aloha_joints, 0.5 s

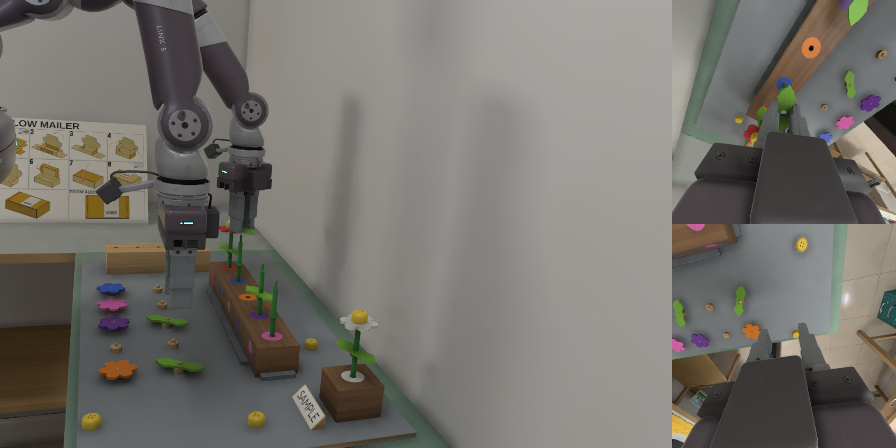R joints 9 24 35 107 -1 13 -9, 372 -241 183, 0 0 -100, 0 -100 0, 40. L joints -8 53 15 75 0 37 -57, 535 123 175, 0 0 -100, -90 -43 0, 18. Torso joints 865. Base. Camera 268 -1025 491, 36 90 -25, 93 -35 10
[-0.138, 0.918, 0.263, 1.308, 0.003, 0.653, -0.989, 0.19, 0.163, 0.424, 0.619, 1.874, -0.012, 0.226, -0.151, 0.43, 0.865, 0.000, 0.000, 0.000]

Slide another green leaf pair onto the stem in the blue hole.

[-0.137, 0.942, 0.267, 1.293, 0.003, 0.640, -0.989, 0.00, 0.163, 0.424, 0.619, 1.873, -0.012, 0.226, -0.151, 0.43, 0.865, 0.000, 0.000, 0.000]
